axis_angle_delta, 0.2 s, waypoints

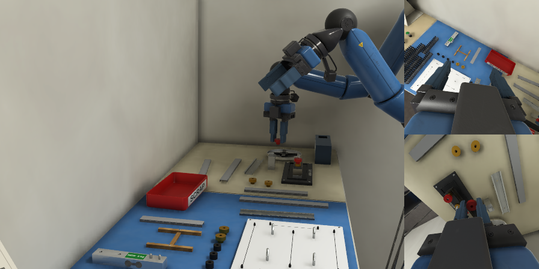R 528 -36 134, 0 0 -100, 97 -24 0, 24. L 480 409 362, 68 33 -66, 43 -90 0, 94. Base. Camera 268 1574 497, 31 -93 -21, -95 -31 0

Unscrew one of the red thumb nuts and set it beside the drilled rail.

right position: 1.3 0.5 -0.2; rotation: 0.00 0.00 -1.00 22.5; gripper: 0.0
left position: 0.0 0.0 0.0
